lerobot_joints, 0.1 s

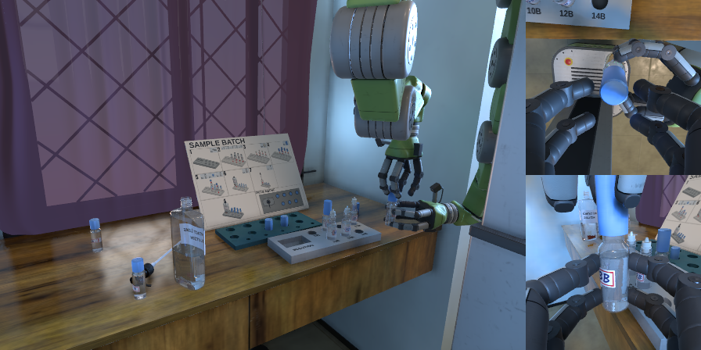R joints 52 -8 6 50 128 -148 13, 295 -124 851, 34 94 0, 94 -34 0, 20, tips 18 -17 147, 18 19 147, -18 19 146, -18 -17 147. L joints -58 -23 63 62 135 127 -74, 280 -120 929, 0 0 -100, 4 -100 0, 34, tips 18 25 147, 18 -25 147, -18 -25 146, -18 24 147. Torso joints 832. Base. Camera -347 646 1206, 85 -47 -25, -48 -88 1
{"right_j1.pos": 51.5, "right_j2.pos": -8.4, "right_j3.pos": 6.2, "right_j4.pos": 49.9, "right_j5.pos": 128.0, "right_j6.pos": -148.2, "right_j7.pos": 13.5, "right_grip.pos": 16, "right_thumb_x.pos": 18.3, "right_thumb_y.pos": -16.6, "right_thumb_z.pos": 146.6, "right_index_x.pos": 18.4, "right_index_y.pos": 19.0, "right_index_z.pos": 146.7, "right_middle_x.pos": -18.4, "right_middle_y.pos": 19.2, "right_middle_z.pos": 146.4, "right_ring_x.pos": -18.4, "right_ring_y.pos": -16.6, "right_ring_z.pos": 146.6, "left_j1.pos": -57.9, "left_j2.pos": -23.1, "left_j3.pos": 62.7, "left_j4.pos": 61.6, "left_j5.pos": 135.1, "left_j6.pos": 126.7, "left_j7.pos": -74.5, "left_grip.pos": 27, "left_thumb_x.pos": 18.3, "left_thumb_y.pos": 24.9, "left_thumb_z.pos": 146.5, "left_index_x.pos": 18.4, "left_index_y.pos": -25.1, "left_index_z.pos": 146.6, "left_middle_x.pos": -18.4, "left_middle_y.pos": -25.0, "left_middle_z.pos": 146.3, "left_ring_x.pos": -18.4, "left_ring_y.pos": 24.5, "left_ring_z.pos": 146.6, "t1.pos": 832.3, "forward.pos": 0.0, "left.pos": 0.0, "turn_left.pos": 0.0}

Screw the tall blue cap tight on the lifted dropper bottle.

{"right_j1.pos": 51.5, "right_j2.pos": -8.4, "right_j3.pos": 6.2, "right_j4.pos": 49.8, "right_j5.pos": 128.1, "right_j6.pos": -148.2, "right_j7.pos": 13.5, "right_grip.pos": 4, "right_thumb_x.pos": 18.3, "right_thumb_y.pos": 1.6, "right_thumb_z.pos": 138.7, "right_index_x.pos": 18.4, "right_index_y.pos": -6.7, "right_index_z.pos": 135.8, "right_middle_x.pos": -18.4, "right_middle_y.pos": -5.2, "right_middle_z.pos": 136.1, "right_ring_x.pos": -18.4, "right_ring_y.pos": 7.2, "right_ring_z.pos": 135.8, "left_j1.pos": -58.1, "left_j2.pos": -19.2, "left_j3.pos": 57.7, "left_j4.pos": 64.0, "left_j5.pos": 133.8, "left_j6.pos": 128.9, "left_j7.pos": -46.8, "left_grip.pos": 27, "left_thumb_x.pos": 18.3, "left_thumb_y.pos": 25.1, "left_thumb_z.pos": 146.1, "left_index_x.pos": 18.4, "left_index_y.pos": -25.6, "left_index_z.pos": 146.5, "left_middle_x.pos": -18.4, "left_middle_y.pos": -25.2, "left_middle_z.pos": 146.3, "left_ring_x.pos": -18.4, "left_ring_y.pos": 23.9, "left_ring_z.pos": 146.6, "t1.pos": 832.3, "forward.pos": 0.1, "left.pos": -0.1, "turn_left.pos": 0.0}
